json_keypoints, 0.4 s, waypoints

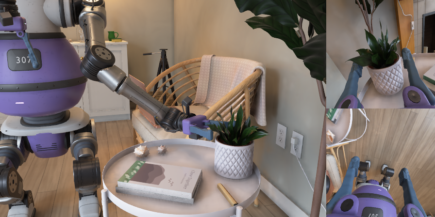R 479 40 831, 0 0 -100, 0 -100 0, 100. L 580 602 627, 87 49 9, 49 -87 0, 100. Camera 1315 257 917, -94 22 -27, 23 97 -2
{"right": {"points": [479.0, 40.1, 951.1, 479.1, 100.0, 831.1, 479.0, -19.9, 831.1]}, "left": {"points": [475.2, 543.9, 616.3, 608.8, 550.0, 626.5, 550.2, 654.7, 626.6]}}

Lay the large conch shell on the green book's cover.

{"right": {"points": [479.0, 40.0, 951.2, 479.0, 99.9, 831.2, 479.0, -20.1, 831.2]}, "left": {"points": [408.6, 502.7, 668.1, 541.9, 506.6, 653.3, 484.8, 612.2, 653.9]}}
